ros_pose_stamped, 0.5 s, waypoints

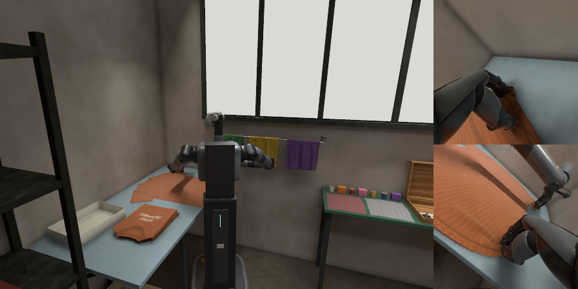R 471 -6 818, 0 1 -100, 30 96 1, 0, tips 16 44 121, 24 57 124, 6 61 125, -13 53 121. L 720 358 817, 1 0 -100, -76 -65 -1, 53, tips 17 -11 123, 27 -81 125, 6 -81 124, -15 -78 121. Base. Camera -1534 59 1680, 97 -3 -26, -3 -100 -1
right_pose: {position: {x: 0.4706, y: -0.0057, z: 0.8177}, orientation: {x: 0.149, y: 0.989, z: 0.004, w: 0.001}}
right_gripper: {position: 0.0000}
right_thumb: {thumb_x: 0.0163, thumb_y: 0.0436, thumb_z: 0.1207}
right_index: {index_x: 0.0244, index_y: 0.0573, index_z: 0.1243}
right_middle: {middle_x: 0.0056, middle_y: 0.0605, middle_z: 0.1247}
right_ring: {ring_x: -0.0131, ring_y: 0.0526, ring_z: 0.1211}
left_pose: {position: {x: 0.7203, y: 0.3578, z: 0.8169}, orientation: {x: -0.908, y: 0.418, z: -0.004, w: 0.004}}
left_gripper: {position: 0.0530}
left_thumb: {thumb_x: 0.0168, thumb_y: -0.0115, thumb_z: 0.1233}
left_index: {index_x: 0.0267, index_y: -0.0811, index_z: 0.1246}
left_middle: {middle_x: 0.0056, middle_y: -0.0808, middle_z: 0.1244}
left_ring: {ring_x: -0.0154, ring_y: -0.0782, ring_z: 0.1214}
base: {forward: 0.0000, left: 0.0000, turn_left: 0.000}

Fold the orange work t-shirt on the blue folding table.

right_pose: {position: {x: 0.4713, y: -0.0059, z: 0.8155}, orientation: {x: 0.149, y: 0.989, z: 0.002, w: 0.000}}
right_thumb: {thumb_x: 0.0216, thumb_y: 0.0721, thumb_z: 0.1045}
right_index: {index_x: 0.0225, index_y: 0.0369, index_z: 0.1148}
right_middle: {middle_x: 0.0056, middle_y: 0.0482, middle_z: 0.1193}
right_ring: {ring_x: -0.0132, ring_y: 0.0531, ring_z: 0.1212}
left_pose: {position: {x: 0.7199, y: 0.3582, z: 0.8117}, orientation: {x: -0.908, y: 0.418, z: -0.001, w: 0.002}}
left_gripper: {position: 0.0163}
left_thumb: {thumb_x: 0.0179, thumb_y: -0.0353, thumb_z: 0.1204}
left_index: {index_x: 0.0253, index_y: -0.0667, index_z: 0.1235}
left_middle: {middle_x: 0.0056, middle_y: -0.0703, middle_z: 0.1232}
left_ring: {ring_x: -0.0141, ring_y: -0.0689, ring_z: 0.1214}
base: {forward: -0.0001, left: 0.0000, turn_left: 0.000}
